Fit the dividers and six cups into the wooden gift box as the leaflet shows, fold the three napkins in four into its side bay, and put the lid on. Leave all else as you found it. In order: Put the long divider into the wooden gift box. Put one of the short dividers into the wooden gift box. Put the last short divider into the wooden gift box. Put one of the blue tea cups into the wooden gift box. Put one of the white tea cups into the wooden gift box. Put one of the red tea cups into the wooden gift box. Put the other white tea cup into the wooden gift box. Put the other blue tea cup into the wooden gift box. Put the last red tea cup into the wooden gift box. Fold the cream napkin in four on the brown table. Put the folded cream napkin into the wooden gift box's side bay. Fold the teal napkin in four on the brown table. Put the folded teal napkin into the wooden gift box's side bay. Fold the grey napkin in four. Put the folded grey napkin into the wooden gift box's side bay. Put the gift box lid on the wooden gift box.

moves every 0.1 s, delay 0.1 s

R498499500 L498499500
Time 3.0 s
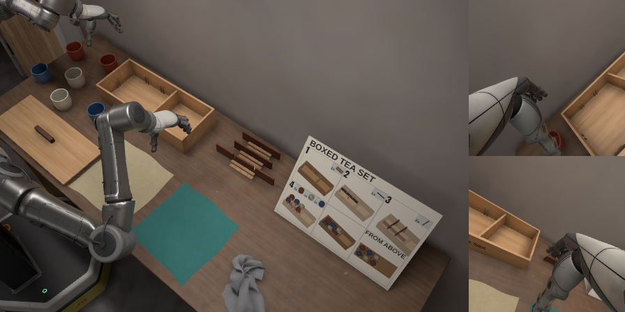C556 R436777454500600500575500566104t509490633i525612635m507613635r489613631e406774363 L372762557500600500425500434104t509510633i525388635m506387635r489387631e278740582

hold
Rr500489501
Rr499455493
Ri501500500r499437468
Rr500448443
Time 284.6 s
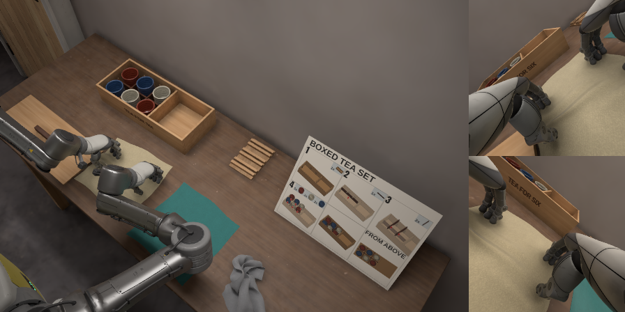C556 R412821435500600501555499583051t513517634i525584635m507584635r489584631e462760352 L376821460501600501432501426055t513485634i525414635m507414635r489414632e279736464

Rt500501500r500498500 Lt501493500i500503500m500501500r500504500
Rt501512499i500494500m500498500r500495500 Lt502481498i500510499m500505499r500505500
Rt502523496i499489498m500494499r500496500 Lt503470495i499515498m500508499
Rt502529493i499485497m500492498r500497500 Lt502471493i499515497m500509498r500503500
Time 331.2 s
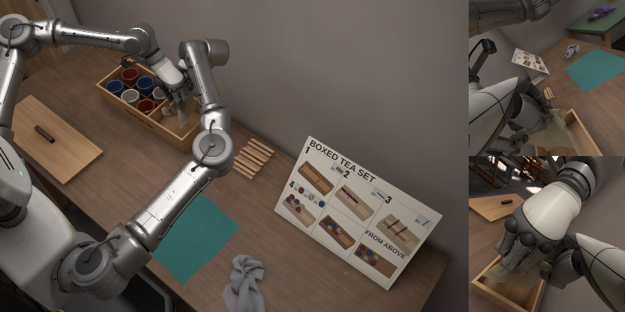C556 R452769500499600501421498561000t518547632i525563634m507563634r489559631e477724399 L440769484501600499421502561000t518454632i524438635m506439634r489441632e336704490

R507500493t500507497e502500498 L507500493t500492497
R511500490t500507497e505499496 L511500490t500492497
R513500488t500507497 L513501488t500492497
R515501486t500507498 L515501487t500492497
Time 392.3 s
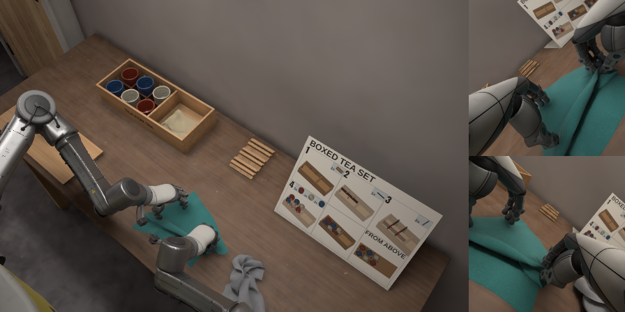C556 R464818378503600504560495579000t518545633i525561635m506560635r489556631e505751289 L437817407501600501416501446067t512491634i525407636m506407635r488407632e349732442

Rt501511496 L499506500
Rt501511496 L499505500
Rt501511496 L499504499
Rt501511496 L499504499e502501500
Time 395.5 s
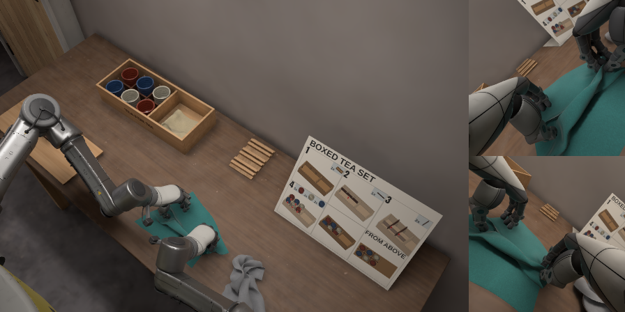C556 R464818378503600504560495579000t518545633i525561635m506560635r489556631e505751289 L440820409501600500416501446037t514477634i524424635m507423635r489425632e351734442

Rt501511496 Lt501484497i500507499m500503499
Rt501511496 Lt501487498i500506499m500503500r500502500
Rt501511496 L499501500t500495499m500503500r500503500
Rt501511496 Lt499501501i500501500r500503500
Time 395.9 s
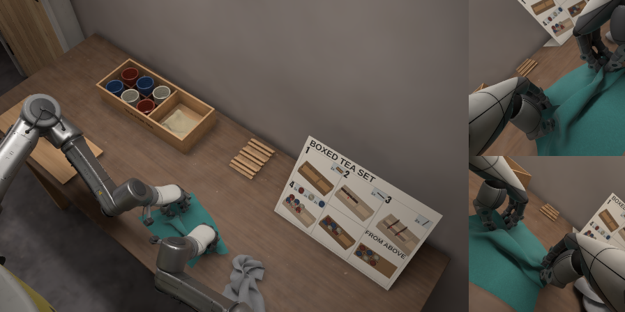C556 R464818378503600504560495579000t518545633i525561635m506560635r489556631e505751289 L441821409501600501416501446018t517463632i525430634m507427634r489428632e351735442

Rt501511496 Lt499504501r500504500
Rt501511496 Lm500501501
Rt501511496 Lt499504501i500499501
Rt501511496 L498499500t499504501
Rt501511496 L498497500t499504501i500499501r500501500
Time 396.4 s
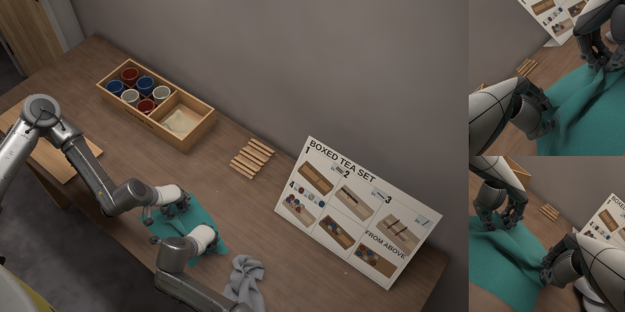C556 R464818378503600504560495579000t518545633i525561635m506560635r489556631e505751289 L441821409501600501416501446022t516467633i525429635m507428635r489432632e351735442

Rt501511496 L499495500
Rt501511496 L499493499i500499500
Rt501511496 L499492499t499506500i500494500m500495500r500493500
Rt501511496 L499492499t498513500i500487500m500488500r500485500
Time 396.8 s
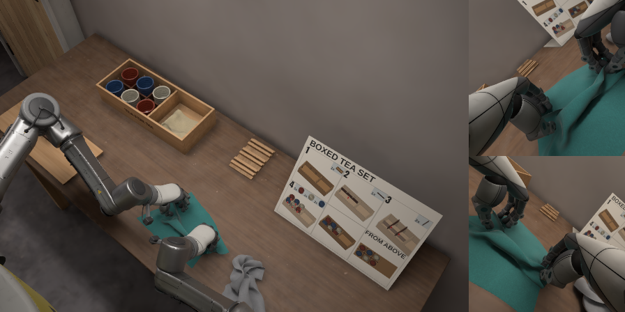C556 R464818378503600504560495579000t518545633i525561635m506560635r489556631e505751289 L440819409501600501416501446026t515470634i525428635m507428635r489432632e350733442

Rt501511496 L498493498500499500500t498515500i500486500m500486500r500487500
Rt501511496 L497495498500498500500m500490500r500488500
Rt501511496 L496496498500498500500r500492500
Rt501511496 L496497497500497500500
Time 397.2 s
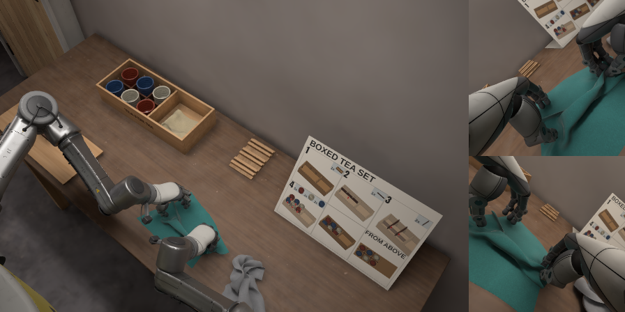C556 R464818378503600504560495579000t518545633i525561635m506560635r489556631e505751289 L440816409501600501417501444055t513485634i525413635m507413635r489415632e350732442

Rt501511496 L496498497500497500500
Rt501511496 L496499497500498500500e504498498
Rt501511496 L497499498500498500500
Rt501511496 L498499498
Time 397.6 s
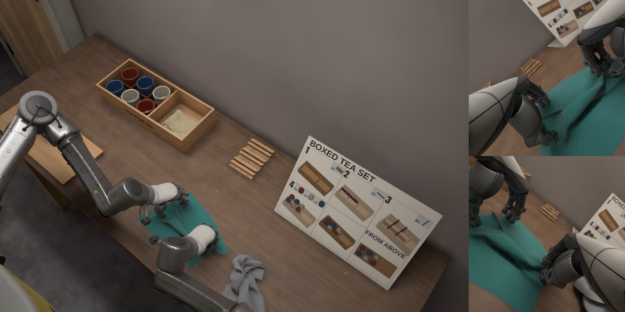C556 R464818378503600504560495579000t518545633i525561635m506560635r489556631e505751289 L438816408501600501419501441057t513486634i525413635m507412635r489412632e351731442

Rt501511496 L498501499
Rt501511496 L499504499
Rt501511496 L499506500
Rt501511496 L499506500
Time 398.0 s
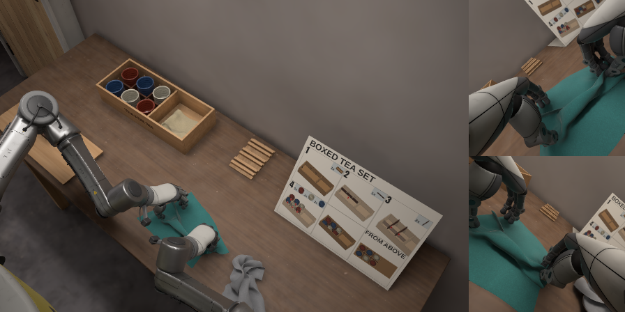C556 R464818378503600504560495579000t518545633i525561635m506560635r489556631e505751289 L438818408501600501420501441057t513486634i525413635m507412635r489412632e351732442

Rt501511496 L499506499
Rt501511496 L499505499
Rt501511496 L499504500
Rt501511496 L499503500
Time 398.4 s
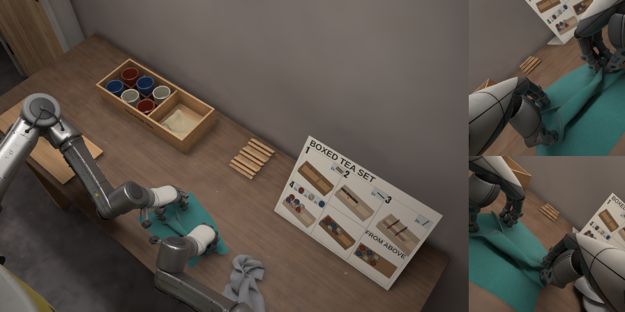C556 R464818378503600504560495579000t518545633i525561635m506560635r489556631e505751289 L438820408501600501420501441057t513486634i525413635m507412635r489412632e351735442

Rt501511496 L499503499
Rt501511496
Rt501511496
Rt501511496
Rt501511496
Rt501511496 Lt500500501
Rt501511496
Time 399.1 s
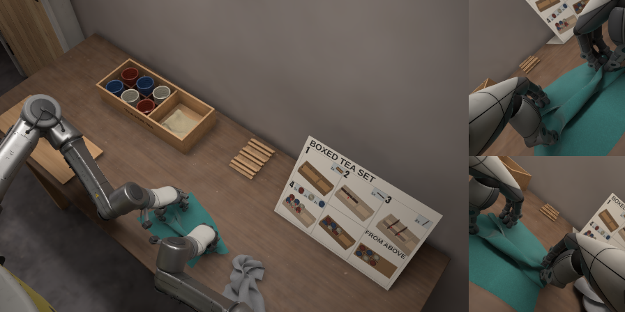C556 R464818378503600504560495579000t518545633i525561635m506560635r489556631e505751289 L438821408501600501420501441057t513486634i525413635m507412635r489412632e351735442

Rt501511496
Rt501511496 Lt500499500r500502500
Rt501511496 L500502500t500493499i500504500m500502500r500506500
Rt501511496 Lt501488499i500507500m500503500
Rt501511496 L500502500t501484498i500508499m500504499
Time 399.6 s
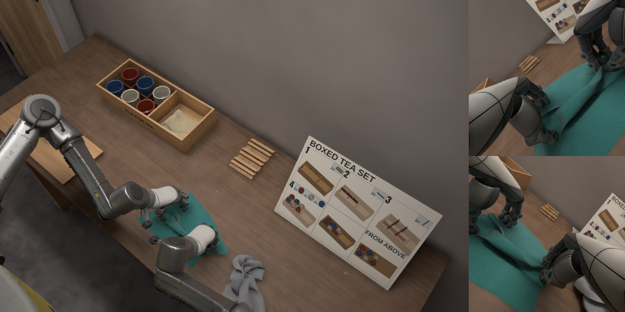C556 R464818378503600504560495579000t518545633i525561635m506560635r489556631e505751289 L438821408501600500420501441054t513484634i525415635m507413635r489416632e351735442

Rt501511496 L501501501t501486498i500507499m500505499r500503500
Rt501511496 Lt500489498i500506499m500505499r500505500
Rt501511496 Lt500493499i500506500m500505500r500505500
Rt501511496 L500500500t499498500i500503500r500505499
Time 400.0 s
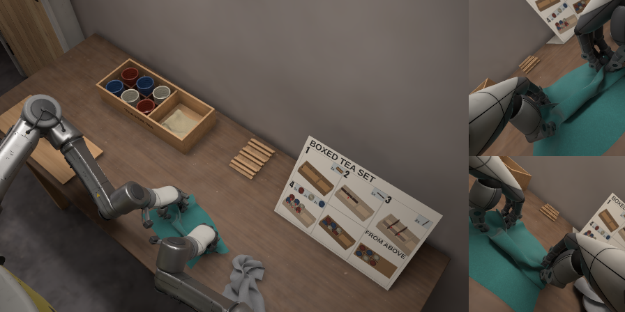C556 R464818378503600504560495579000t518545633i525561635m506560635r489556631e505751289 L439821408501600501420501441031t516468632i525423634m507419634r489421632e351735442

Rt501511496 Lt499499500i500503500m500503500r500504500
Rt501511496 Lt499501501m500503501r500504500
Rt501511496 L500500500t499501501
Rt501511496 Lt499502501i500500501r500503500
